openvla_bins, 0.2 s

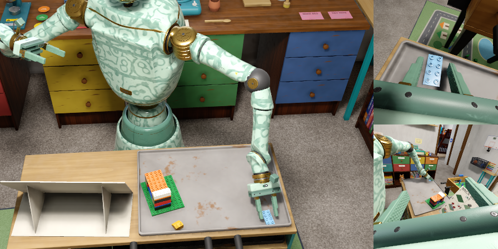R -471 -237 1648, 91 38 -19, -32 33 -89, 110. L 300 331 1735, 16 98 -7, -97 15 -17, 47. Base. Camera 1490, 2 -70 -71

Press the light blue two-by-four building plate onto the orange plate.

128 128 128 128 128 128 255 128 130 130 128 128 128 110 128 128 128
